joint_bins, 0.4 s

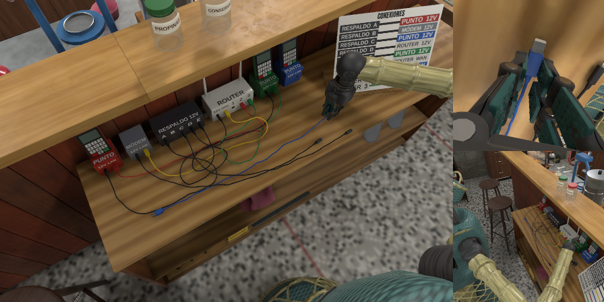R joints 101 80 77 114 -89 -87 124, 612 -489 47, -1 0 -100, -100 -1 1, 14. Torso joints 523. Base. Camera 293 189 958, 40 -26 -88, -59 -81 -3

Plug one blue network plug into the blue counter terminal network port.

120 120 137 119 129 126 71 0 128 128 128 128
